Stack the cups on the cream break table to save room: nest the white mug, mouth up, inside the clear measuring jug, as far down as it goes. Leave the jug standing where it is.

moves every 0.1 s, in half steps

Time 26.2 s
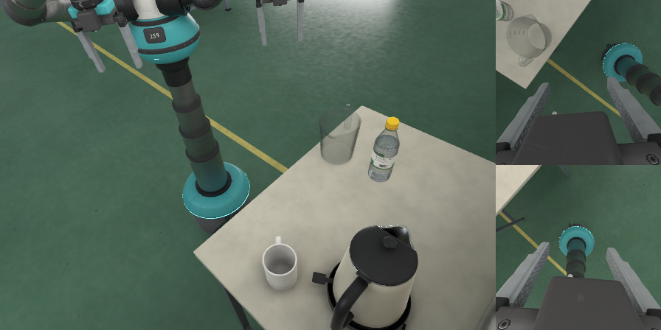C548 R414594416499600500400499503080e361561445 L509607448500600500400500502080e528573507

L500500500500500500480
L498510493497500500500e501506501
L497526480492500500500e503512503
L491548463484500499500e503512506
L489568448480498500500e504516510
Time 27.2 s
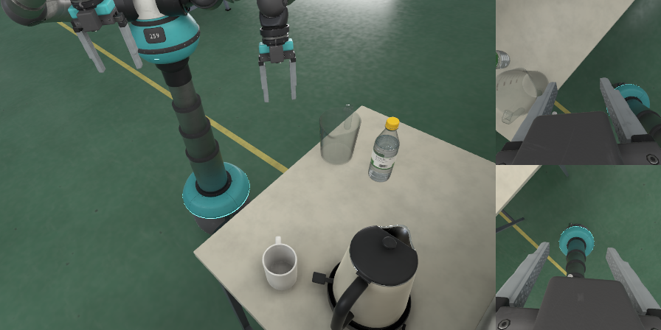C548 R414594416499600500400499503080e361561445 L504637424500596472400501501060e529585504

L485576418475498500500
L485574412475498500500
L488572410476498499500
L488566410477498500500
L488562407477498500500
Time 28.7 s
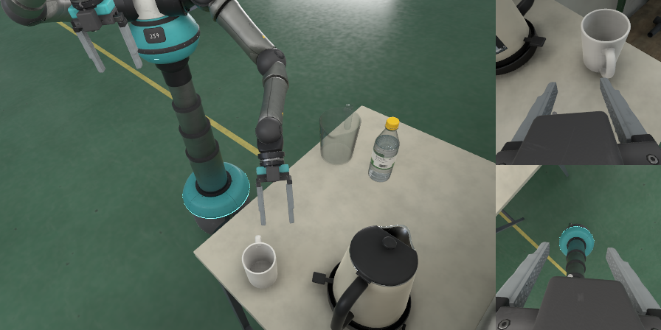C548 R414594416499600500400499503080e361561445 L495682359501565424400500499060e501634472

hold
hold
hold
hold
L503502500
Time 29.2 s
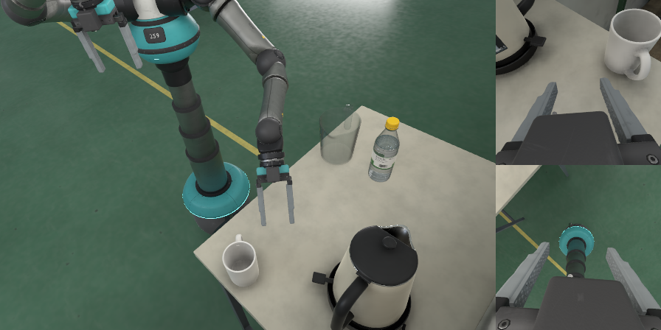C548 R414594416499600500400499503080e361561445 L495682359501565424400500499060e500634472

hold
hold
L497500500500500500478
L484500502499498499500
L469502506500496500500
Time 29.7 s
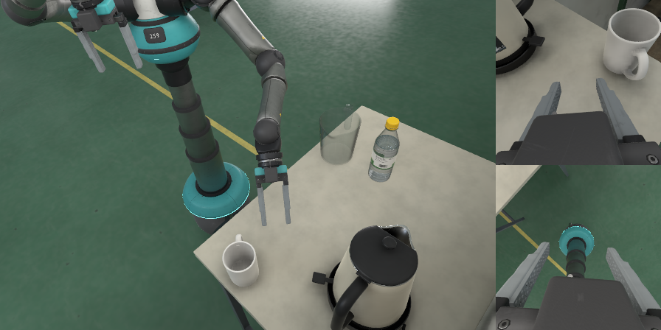C548 R414594416499600500400499503080e361561445 L493682359502564424400501498045e500635472

L448502508499496501500
L434502508499496501500
L427504509500494500500
L425506505500494500500
L435520489500496500500
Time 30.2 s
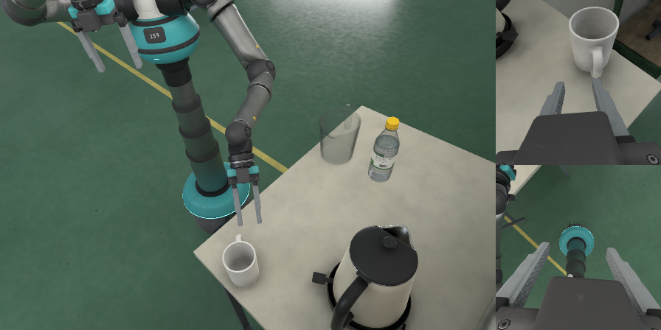C548 R414594416499600500400499503080e361561445 L475683361504564423400499494038e492641472

L449534472500496500500
L471540461
L490538456
L501530465
L501520476
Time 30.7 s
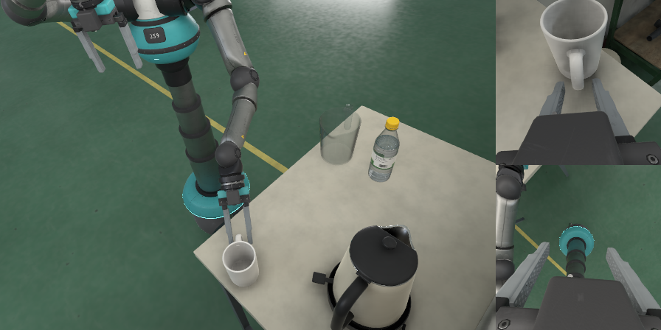C548 R414594416499600500400499503080e361561445 L470693351506564423400500492038e479641463

L501510487
hold
hold
L501500501500500500462
hold
hold
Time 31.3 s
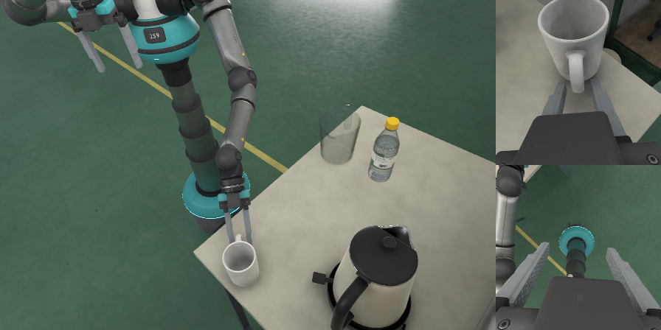C548 R414594416499600500400499503080e361561445 L470694350506564423400500493029e478640461

hold
hold
hold
hold
hold
L504486507
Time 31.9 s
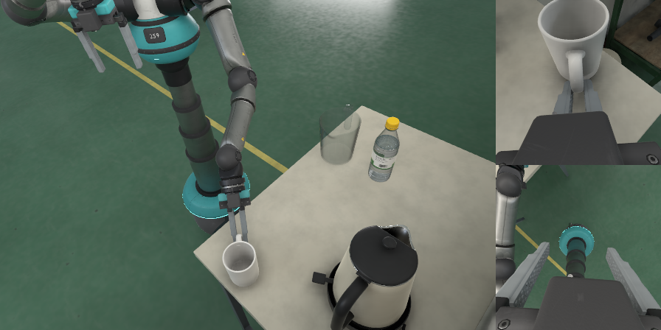C548 R414594416499600500400499503080e361561445 L470693351506564423400500492014e478640461

L512472517
L527466535497494500500e547510538
L539474558497486500500
L546486573499480499500
L549494579499476499500
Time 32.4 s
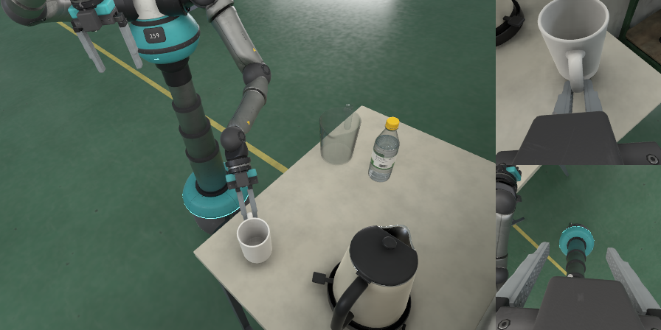C548 R414594416499600500400499503080e361561445 L479688365515565425402500481014e489644472

L550498580497474500500
L552496579497474500500
L552496579499474499500
L552498579500474500500
L552498576499474499500e523504556
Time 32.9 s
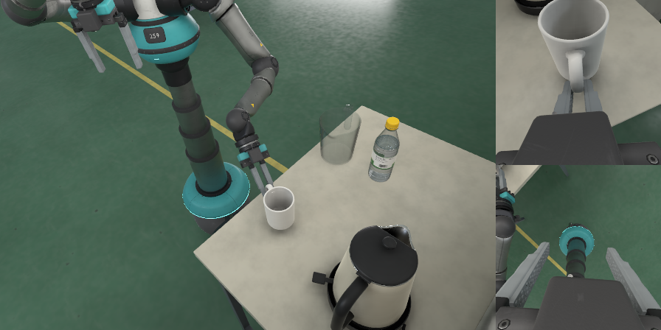C548 R414594416499600500400499503080e361561445 L492688386532565431409500458014e496648490

L550500574499474499500e520502553
L543510565499476499500e512504548
L533520549499482499500
L523524531499490499500
L511520514
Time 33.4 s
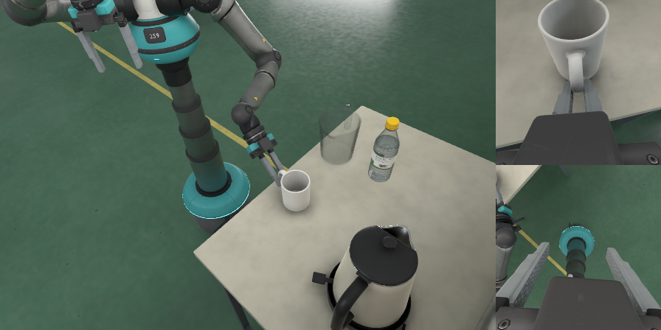C548 R414594416499600500400499503080e361561445 L501692400543564436417500444014e498649501

L504512504
L500504500
hold
hold
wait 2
L499496501
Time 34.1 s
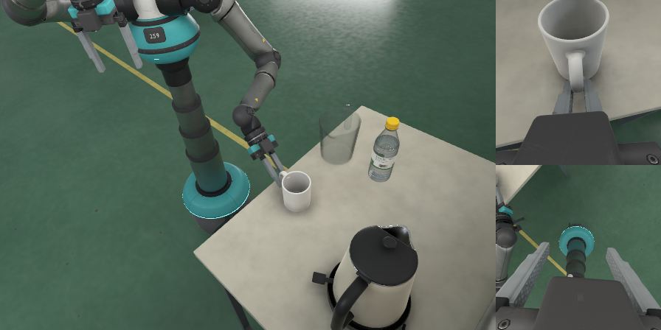C548 R414594416499600500400499503080e361561445 L502693400542564436417500445014e498650501

hold
L500496500
hold
hold
L499500499499500499516
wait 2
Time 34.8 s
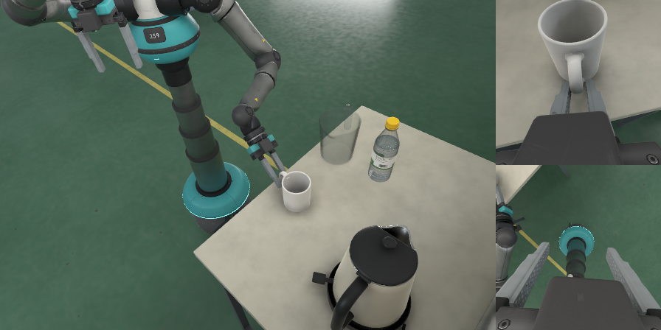C548 R414594416499600500400499503080e361561445 L501693399543564436417500445024e498650501

hold
hold
hold
L499496504503504500500
L494488509508510500500
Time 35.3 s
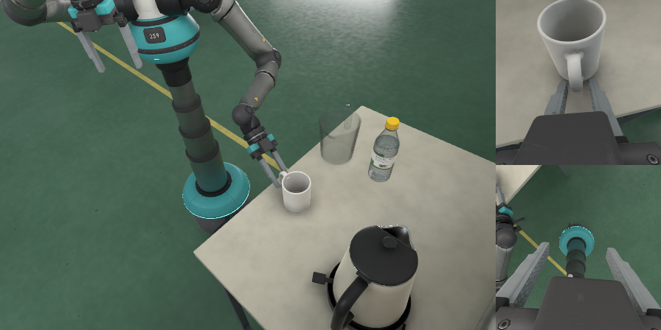C548 R414594416499600500400499503080e361561445 L501692400541565436416501446030e499649502

L492476514514516500500
L487466519520522500500
L487458519523526500500
L487454516523528500500
L492450511524528501500
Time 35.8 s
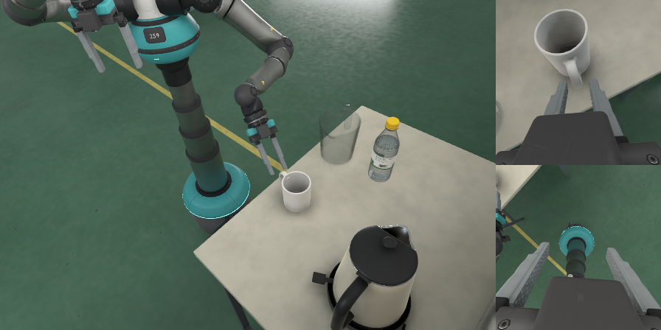C548 R414594416499600500400499503080e361561445 L498682405528576442406510467030e509640501

L494448506524528504500
L499448496523526505500
L501450484523526505500
L502462472524526507500
L502480458526526508500
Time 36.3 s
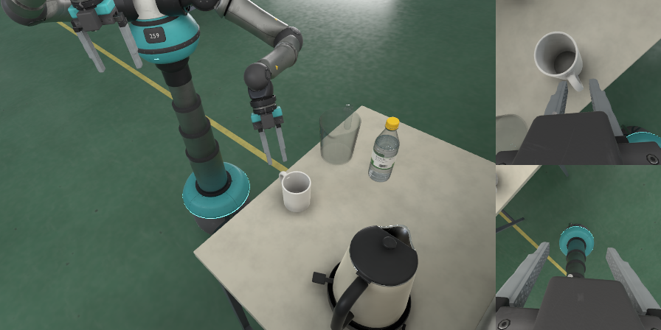C548 R414594416499600500400499503080e361561445 L499670401512588455401510493030e516629492

L501494450524524510500
L502504449524524510500
L502506458521522510500
L501504467517518508500
L500502480511512506500
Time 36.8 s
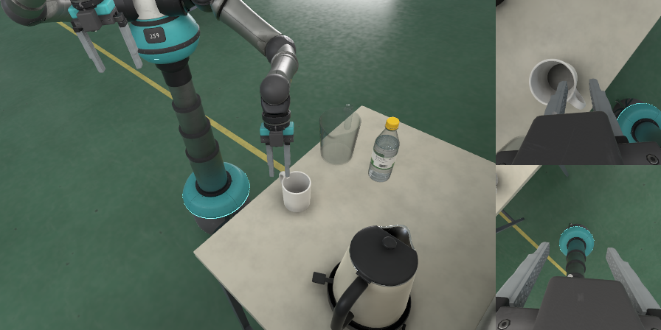C548 R414594416499600500400499503080e361561445 L499671389497596473401501514030e508626473

hold
hold
L501500501500500500500
hold
hold
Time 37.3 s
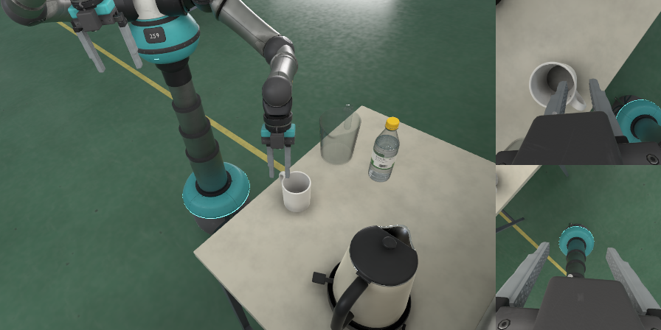C548 R414594416499600500400499503080e361561445 L499671389496596474401500515030e507625471

L507516498500498500497
L511534500500498500497
L508552500
L504560499
L501552499
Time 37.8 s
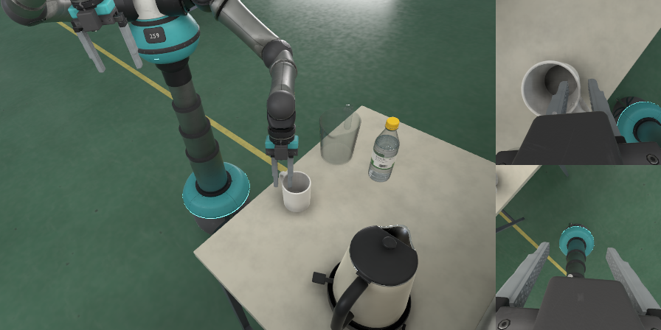C548 R414594416499600500400499503080e361561445 L501682389496597474401500514027e506628471

L500536500500498500473
L500518500
L500508500
hold
hold
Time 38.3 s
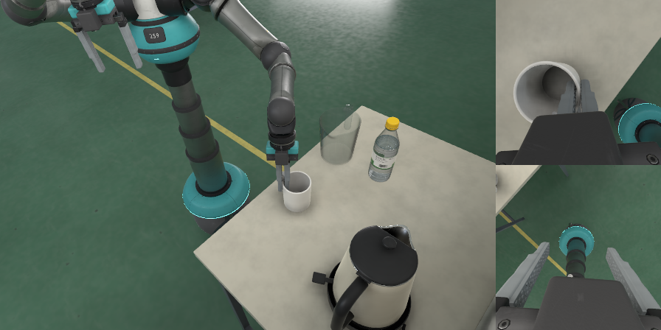C548 R414594416499600500400499503080e361561445 L501685389497596474401500514007e505629472

hold
L497496503501500501500
L496488501
L496472499501492501500
L500456494500482500500
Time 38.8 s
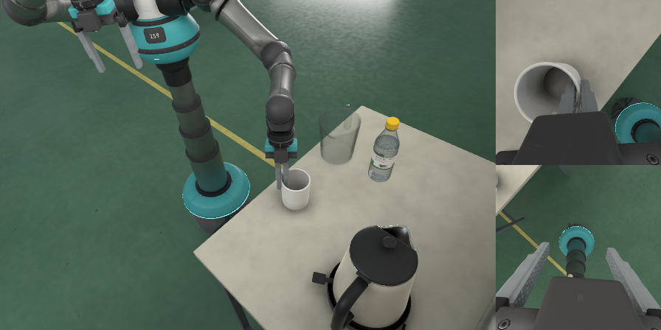C548 R414594416499600500400499503080e361561445 L501682389497597475400500510006e505629471

L501444490500472500500
L503436489500464500500
L501432487500462500500
L503430489500462500500
L504432490500464500500
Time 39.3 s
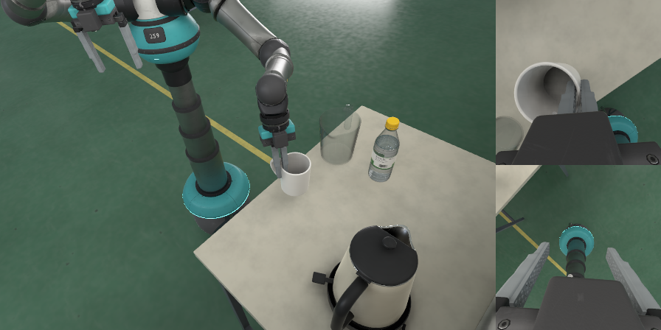C548 R414594416499600500400499503080e361561445 L502664385505597475403499476006e504624466

L504432490499464501500
L506432491499462501500
L510432496500462500500
L520436505500462500500
L527444515500464500500
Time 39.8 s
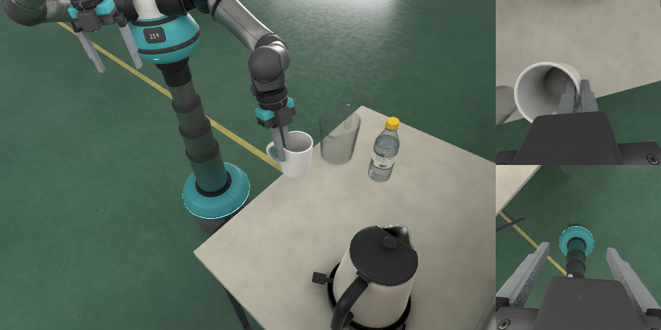C548 R414594415499600500400499503080e361561445 L505647385513597478417498444006e502618460

L537456528500464500500e518480507
L544470538500462500500e533478521
L551484542500462500500e543478533
L551494545500462500500e544478538
L553498546501462501500e541476538
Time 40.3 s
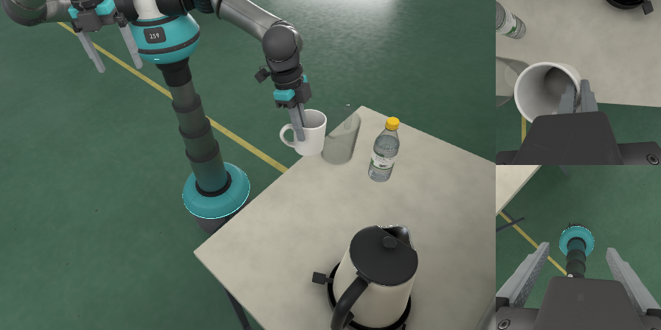C548 R414594416499600500400499503080e361561445 L518642395520597483442497418006e510612466

L553500546501464501500e540474542
L553500549500464500500e536478541
L553500549500462500500e533476541
L554500550501462501500
L554500550501462501500
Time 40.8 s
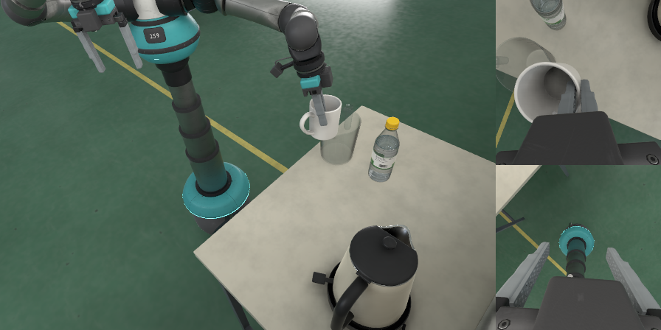C548 R414594416499600500400499503080e361561445 L532642408523597491474497403006e520606477

L553500552501462501500
L553500552503462500500
L553500552503464500500
L552500550501462501500
L546500545500462500500
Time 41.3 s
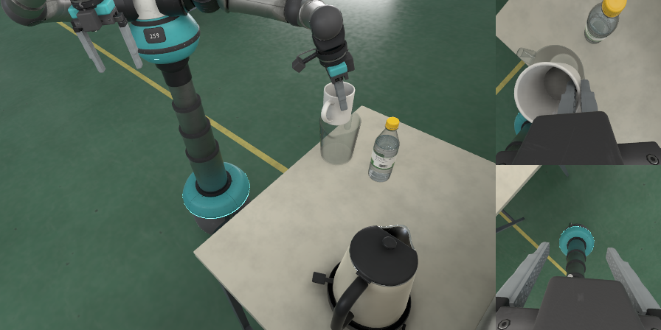C548 R414594416499600500400499503080e361561445 L547643422524597500510497401006e524603486

L539500538500464500500
L529498528501470501500
L519498521501476501500
L510498513
L504498504500496500500
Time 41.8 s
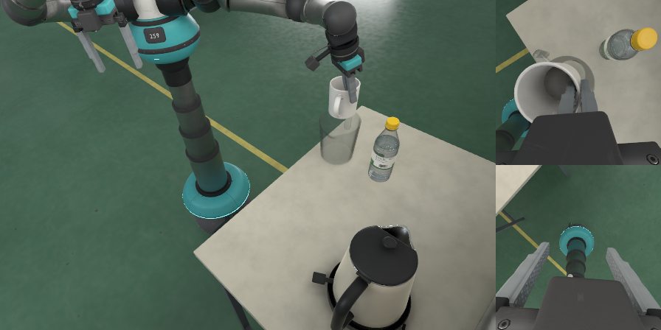C548 R414594416499600500400499503080e361561445 L553643428523597505531497405006e526601489

L500498500
hold
L499500501
L499510499501502501500
L500526497
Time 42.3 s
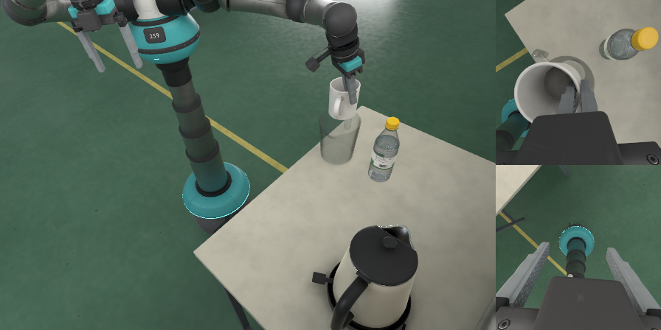C548 R414594416499600500400499503080e361561445 L553645428522597505530498405006e526601489

L500544497503504500500
L499556499503506500500
L499564501504504501500
L499566501504504501500
L500564500
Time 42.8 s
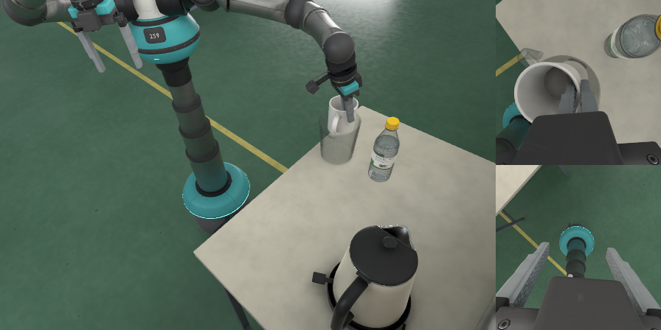C548 R414594416499600500400499503080e361561445 L553662427522597506527500404006e525606490

L500556500500500500500
L500542500
L499530501e499504501
L499522501
L501516501
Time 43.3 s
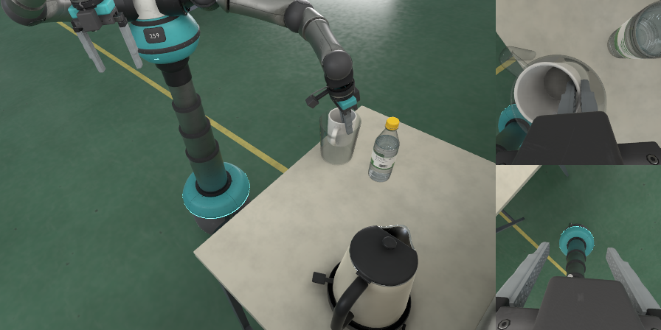C548 R414594416499600500400499503080e361561445 L553672428522597506527500404006e524609490

hold
hold
hold
L500502500500500500514
L500502500500500500509
hold
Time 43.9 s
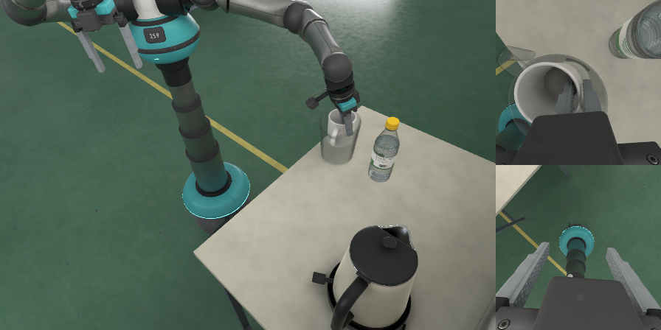C548 R414594416499600500400499503080e361561445 L553673428522597507527501404017e524610489

hold
L500498500
L500484500
L500464500
L500440500
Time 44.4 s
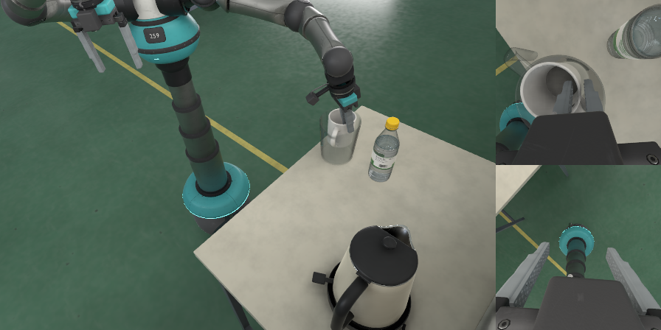C548 R414594416499600500400499503080e361561445 L553667428522597507527500404015e524608490

L497424503500500500540
L492414509500500500540
L485414516500500500540
L473422524500500500540
L465432530500500500540
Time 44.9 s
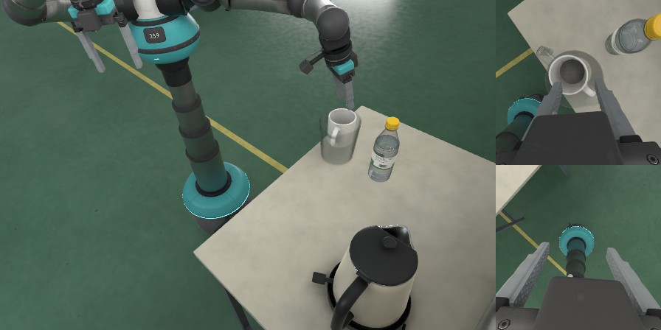C548 R414594416499600500400499503080e361561445 L548645432523597506527500404050e527600493

L469450529500500500534
L479466521
L487484510501500501500
hold
hold
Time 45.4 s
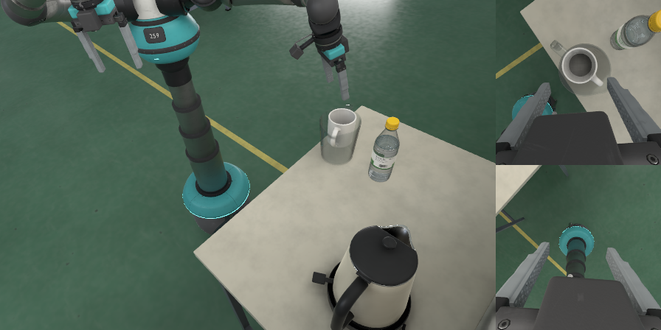C548 R414594416499600500400499503080e361561445 L544639435522597506527500404080e529594498

hold
hold
hold
L500500500
hold
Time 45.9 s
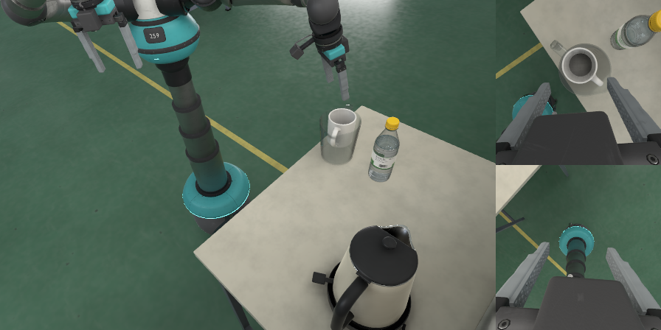C548 R414594416499600500400499503080e361561445 L544639435522597506527500404080e528594498

hold
hold
hold
hold
hold
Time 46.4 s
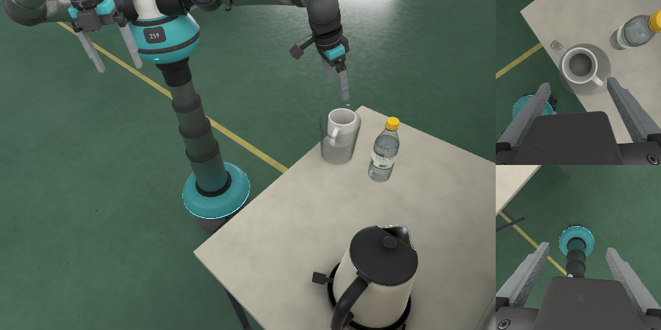C548 R414594416499600500400499503080e361561445 L544639435522597506527500404080e528594498

done
